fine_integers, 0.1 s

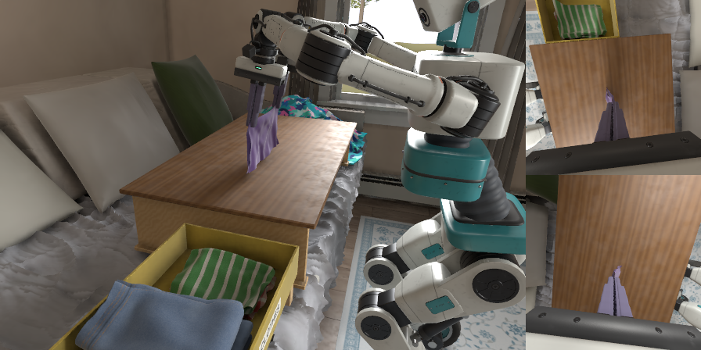R 558 -129 923, 16 0 -99, -99 -3 -16, 2. L 551 124 922, 16 1 -99, 99 2 16, 2. Base. Camera 193 1060 1184, 30 -87 -39, -94 -33 2
55832,-12899,92260,-21682,21052,-1714,205,55147,12450,92199,21196,21617,1882,204,0,0,0

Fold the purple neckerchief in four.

56037,-12664,92660,-21605,21068,-1745,0,55437,12732,92598,21163,21613,1973,85,-2,-7,-2
